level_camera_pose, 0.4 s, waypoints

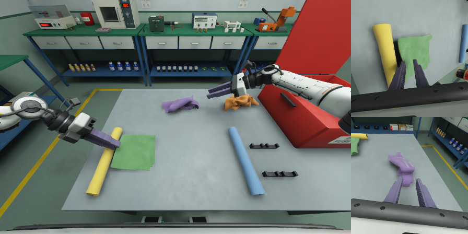R 189 388 519, -77 57 28, 34 0 94, 39. L -250 436 236, 59 81 0, 81 -59 4, 23. Base. Head 0 48. Camera 1299, 0 74 67, 100 0 0
R547597380423557528534500594039 L438609309559581500581441504023 B500500500 E500500

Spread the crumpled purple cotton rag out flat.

L435601310559581500581441500023
